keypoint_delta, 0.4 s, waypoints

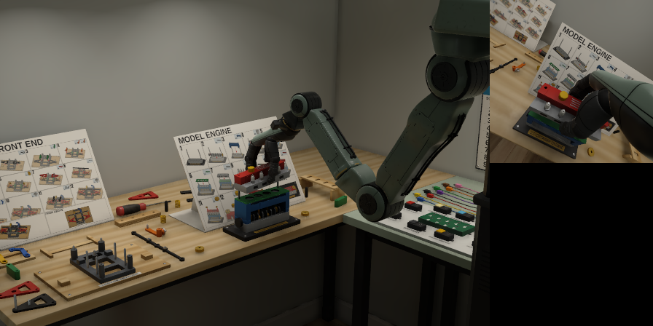R 49 659 2054, -11 99 -8, -64 -1 77, 53, tips 19 19 149, 31 90 150, 9 91 151, -13 52 67. Base. Camera 1648, 0 29 96, 100 0 0

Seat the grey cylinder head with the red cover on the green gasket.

R501502498505500496499500504t500497500i500504500m500504500r500500500 B500500500
